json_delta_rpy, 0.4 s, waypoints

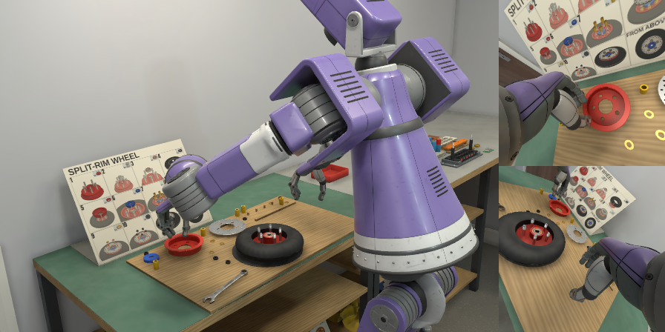R 355 -176 122, 0 0 -100, 87 49 0, 59, tips 15 10 124, 21 84 125, 4 84 125, -13 84 121. L 534 198 80, -10 -4 -99, -91 -40 11, 29, tips 15 -25 124, 24 -69 125, 6 -69 126, -10 -40 66. Base. Camera -591 967 709, 69 -65 -31, -70 -71 -5

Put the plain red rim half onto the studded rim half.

{"right": {"position": {"x": 0.0, "y": 0.0, "z": 0.2}, "thumb": {"thumb_x": -0.1, "thumb_y": 0.3, "thumb_z": 0.0}, "index": {"index_x": 0.6, "index_y": 0.5, "index_z": 0.0}, "ring": {"ring_x": 0.1, "ring_y": -0.4, "ring_z": 0.0}}, "left": {"position": {"x": 57.2, "y": 0.9, "z": -21.3}, "rotation": {"roll": -0.5, "pitch": 1.5, "yaw": 17.5}, "grip": 0.31, "thumb": {"thumb_x": 0.1, "thumb_y": 0.1, "thumb_z": 0.0}, "index": {"index_x": 0.0, "index_y": -0.7, "index_z": 0.0}, "middle": {"middle_x": 0.0, "middle_y": 0.1, "middle_z": 0.0}, "ring": {"ring_x": 0.0, "ring_y": 0.0, "ring_z": 0.1}}, "base": {"forward": -0.1, "left": 0.1, "turn_left": 0.0}}
